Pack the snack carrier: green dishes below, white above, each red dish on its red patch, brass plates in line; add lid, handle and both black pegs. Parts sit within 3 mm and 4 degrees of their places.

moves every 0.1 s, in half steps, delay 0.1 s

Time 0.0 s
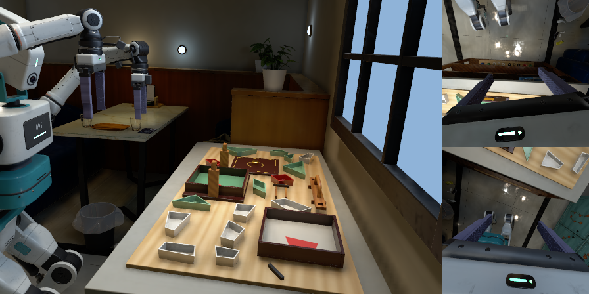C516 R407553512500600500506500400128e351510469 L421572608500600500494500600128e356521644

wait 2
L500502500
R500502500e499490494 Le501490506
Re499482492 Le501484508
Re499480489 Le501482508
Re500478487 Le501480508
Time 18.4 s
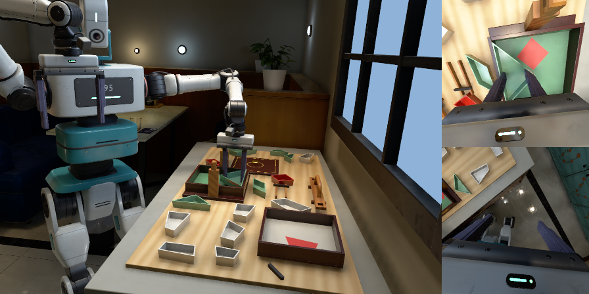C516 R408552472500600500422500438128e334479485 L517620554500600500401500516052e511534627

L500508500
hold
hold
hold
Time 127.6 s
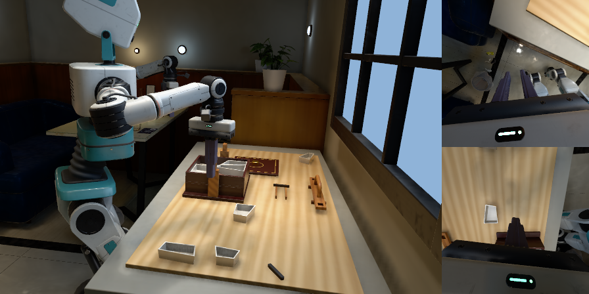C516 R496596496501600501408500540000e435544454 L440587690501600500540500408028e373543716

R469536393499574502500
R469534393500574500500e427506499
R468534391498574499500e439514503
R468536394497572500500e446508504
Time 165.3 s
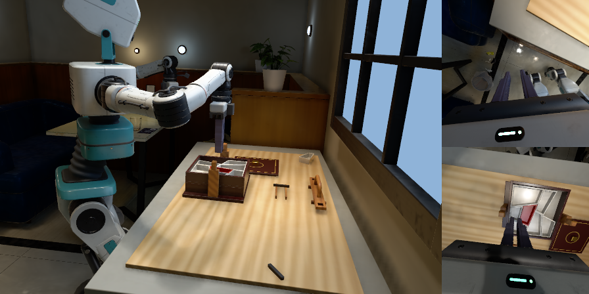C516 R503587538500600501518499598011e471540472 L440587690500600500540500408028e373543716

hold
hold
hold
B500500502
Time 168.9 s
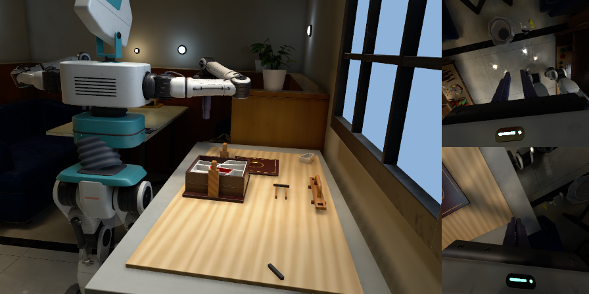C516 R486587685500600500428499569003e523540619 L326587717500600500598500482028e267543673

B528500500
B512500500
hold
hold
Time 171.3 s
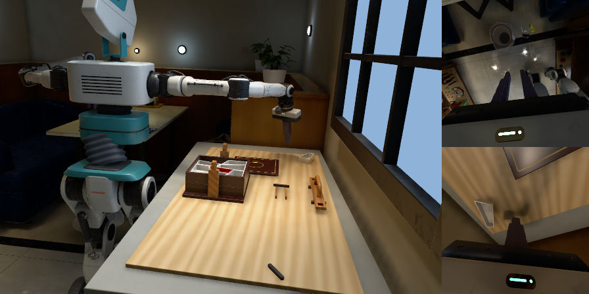C516 R590609656518596522425499566000e520539592 L327587727500600501598500482028e268543686

R589522470506498492500
R567520479505500494500
R541520489
R522520497501500496500
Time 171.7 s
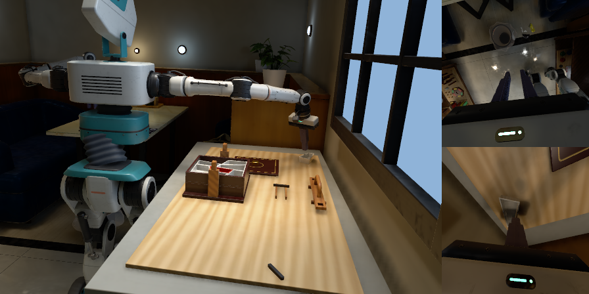C516 R607614649521594526425499566000e523541602 L327587727500600501598500482028e268543686

R510512500
R502504501500500500500
hold
hold
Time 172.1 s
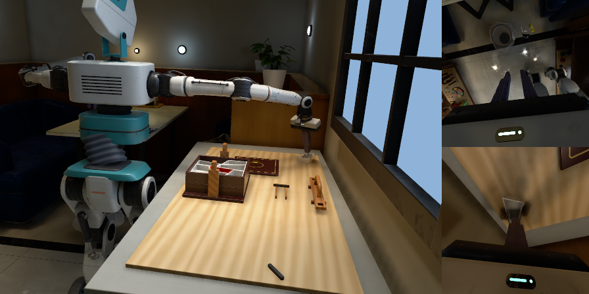C516 R609616649522594526425500566000e524541606 L327587727500600501598500482028e268543686

hold
hold
R498504493
R497508488
R497514488
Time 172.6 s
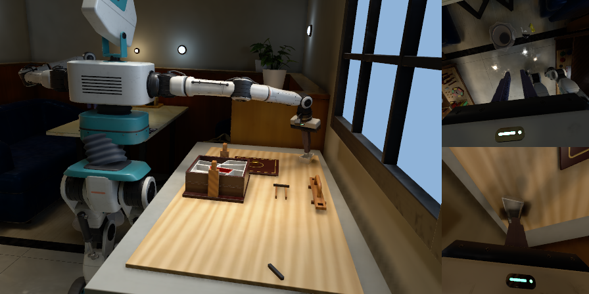C516 R609617648522594526425500566000e524541606 L327587727500600500598500482028e268543686

R496516492
R498520496
R501522498
R500522500
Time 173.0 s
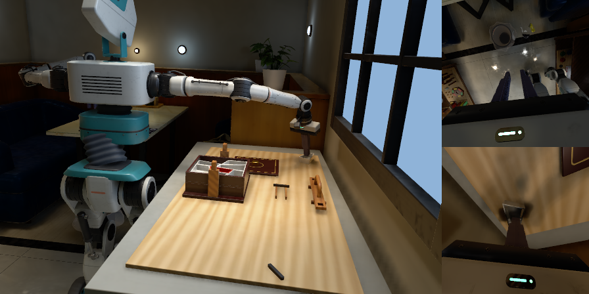C516 R608620646522594526425500566000e524541604 L327587727500600501598500482028e268543686

R500518500500500500523
R500510500
R500504500
R500502500
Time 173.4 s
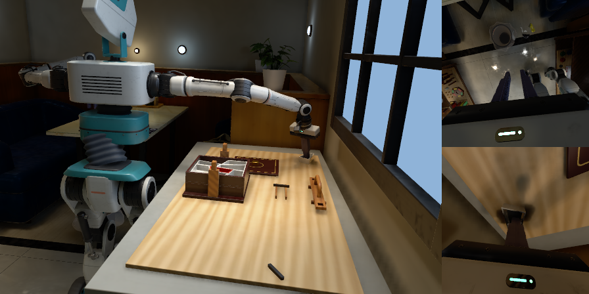C516 R608624646522594526425500566007e524542606 L327587727500600501598500482028e268543686

hold
hold
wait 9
R499488502
R497472500500498500500e495500481
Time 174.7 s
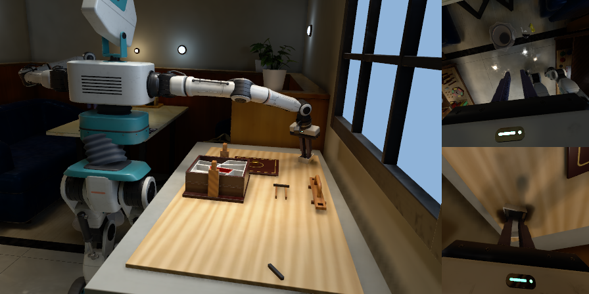C516 R608624646522594526425500566016e524542606 L327587727500600501598500482028e268543686

R491458498498496499500e492498468
R479448501500494497500e489496456
R452442503496484495500
R428440502493474492500
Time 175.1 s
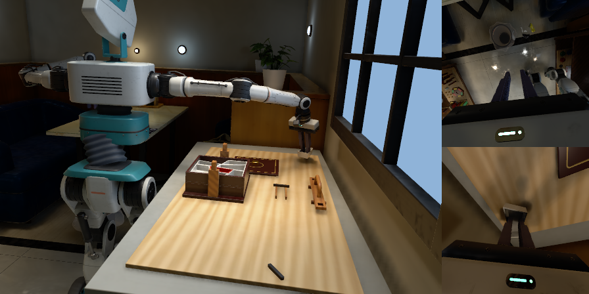C516 R606616647522594526423501564016e522541599 L327587727500600501598500482028e268543686

R410434501493468492500
R401432504493464492500
R398434504492464491500e459486433
R399436503491464493500e463492446
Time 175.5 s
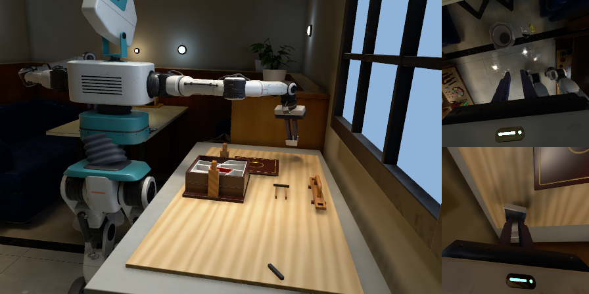C516 R588601647523594526411510544016e514537581 L327587727500600500598500482028e268543686

R408442504492466494500
R421450504494472495500
R438464502497478498500
R455476503497484500500
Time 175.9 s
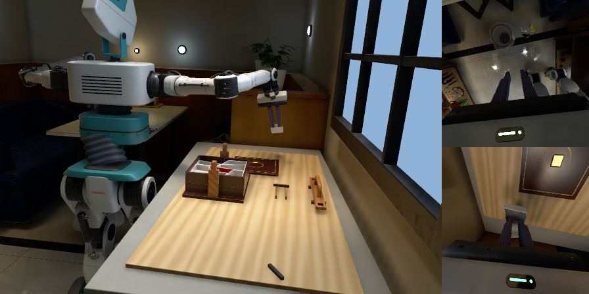C516 R568588648524594525404519521016e507534571 L327587727500600500598500482028e268543686

R478488503
R493496502499496502500
hold
hold
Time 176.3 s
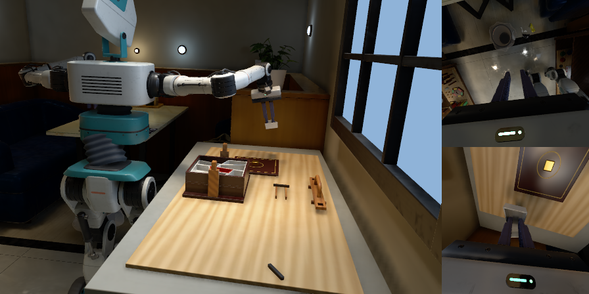C516 R562585648523594526403520514016e505533569 L327587727500600501598500482028e268543686

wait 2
B499500500
B497500500
B496500500
B495500500
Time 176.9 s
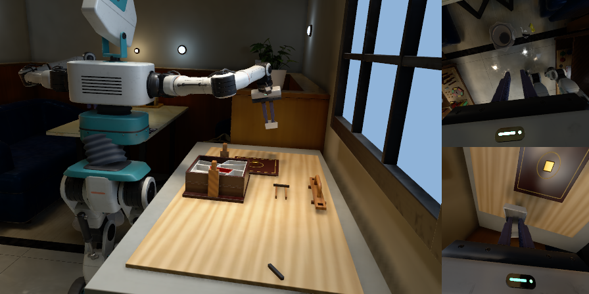C516 R562585648522594526403520513016e505533569 L327587727500600500598500482028e268543686

R500500500 B494500500
B493500500
B492500500
B492500500
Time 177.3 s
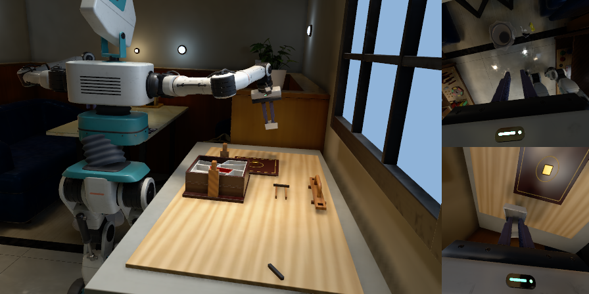C516 R562585645522594526403520513016e505533566 L327587724500600500598500482028e268543683

B491500500
B491500500
B490500500
B490500501
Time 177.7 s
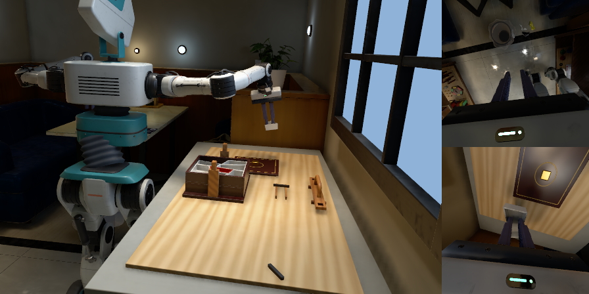C516 R561585641522594526403520513016e504533562 L326587720500600501598500482028e267543679

B490500501
B490500500
B489500500
B489500500
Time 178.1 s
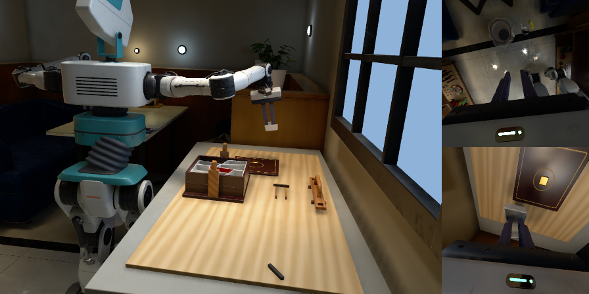C516 R560585637522594526403520513016e504533558 L326587716500600501598500482028e267543675

B490500500
B491500500
B492500500
B493500500
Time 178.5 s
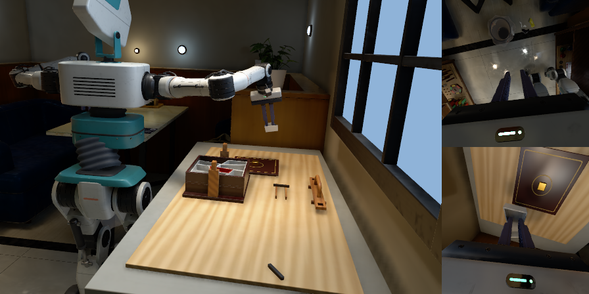C516 R560585632522594526403520513016e503533553 L325587711500600501598500482028e266543670

B493500500
B494500500
B495500500
B496500500
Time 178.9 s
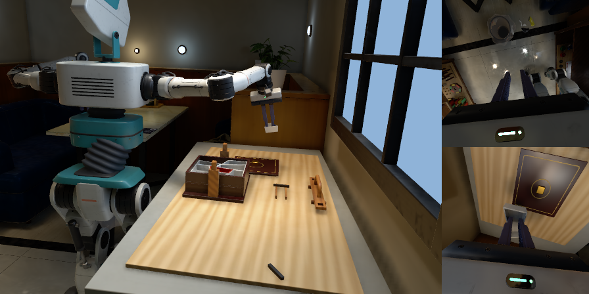C516 R559585629522594526403520513016e503533550 L325587708500600501598500482028e266543667

B497500500
B498500500
hold
B499500500
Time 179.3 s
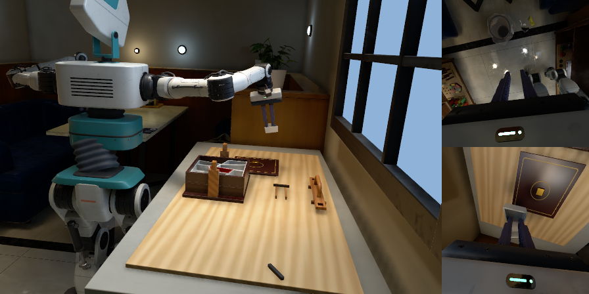C516 R559585628522594526403520513016e503533549 L324587707500600501598500482028e266543666

B498500500
B497500500
B496500500
B495500500
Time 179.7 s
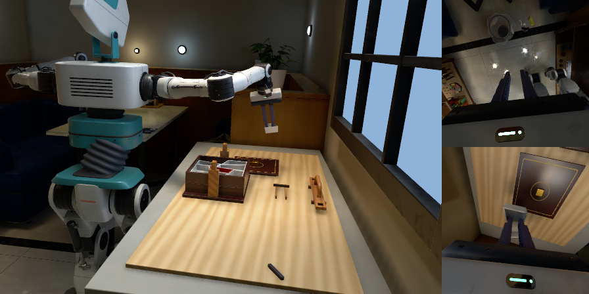C516 R559585627522594526403520513016e502533548 L324587706500600500598500482028e265543665

B494500500
B493500500
B492500500
B491500501
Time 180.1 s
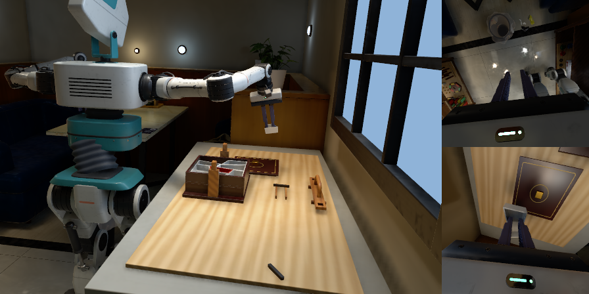C516 R559585625522594526403520513016e502533546 L324587704500600500598500482028e265543662

B491500501
B491500500
B490500500
B489500500
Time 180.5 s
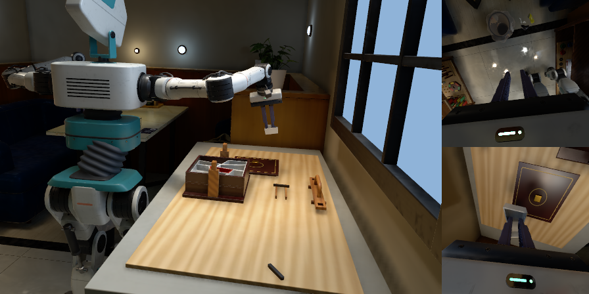C516 R558585621522594526403520513016e502533542 L323587700500600501598500482028e265543658

B489500500
B490500500
B490500500
B490500500
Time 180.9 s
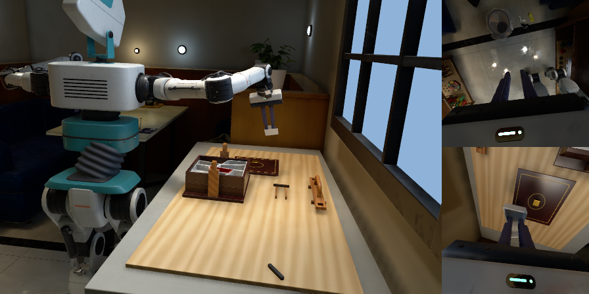C516 R558585616522594526403520513016e501533537 L323587695500600501598500482028e264543654

B491500500
B491500500
B492500500
B493500500
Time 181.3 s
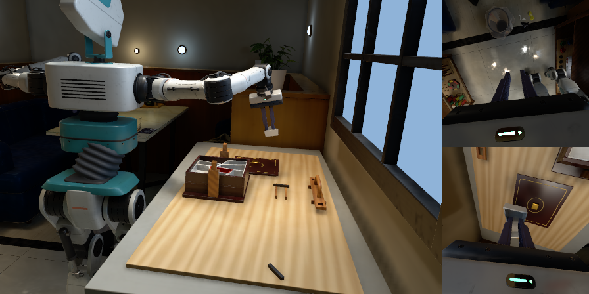C516 R557585612522594526403520513016e501533533 L322587691500600501598500482028e263543649

B494500500
B494500500
B495500500
B496500500
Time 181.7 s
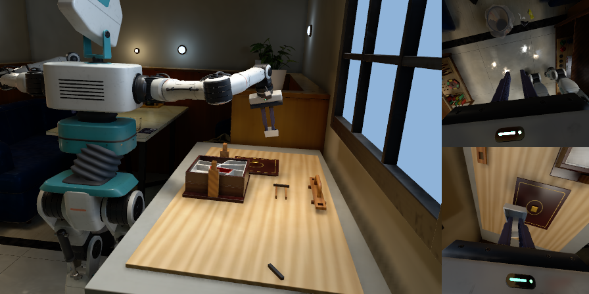C516 R557585609522594526403520513016e500533530 L322587688500600501598500482028e263543647

hold
hold
B499500500
hold
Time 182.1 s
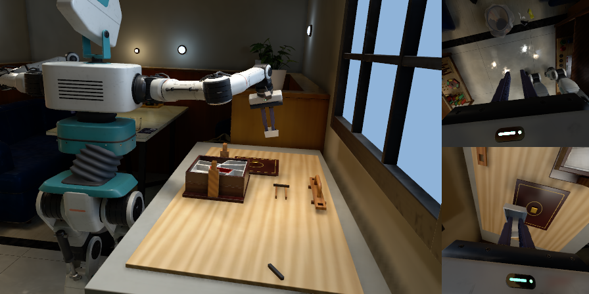C516 R557585608522594526403520513016e500533529 L322587687500600501598500482028e263543646

B498500500
B496500500
B495500500
B494500501
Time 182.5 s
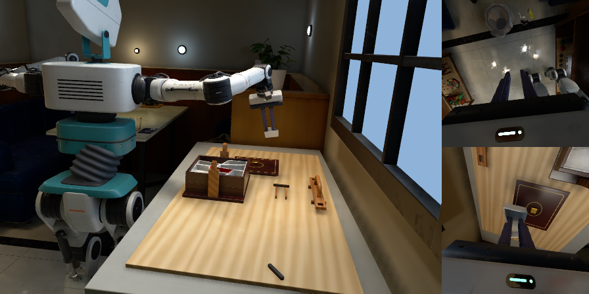C516 R556585607522594526403520513016e500533528 L321587686500600500598500482028e263543645

B494500501
B493500500
B492500500
B491500500
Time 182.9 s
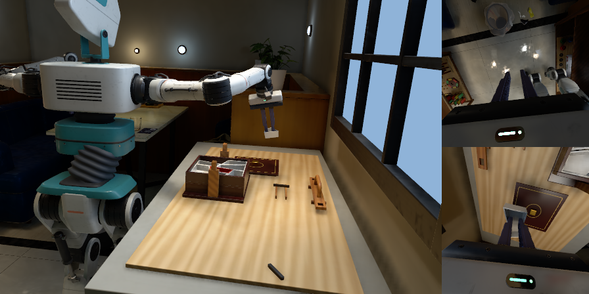C516 R556585605522594526403520513016e500533526 L321587683500600500598500482028e262543642

B490500500
B490500500
B490500500
B490500500
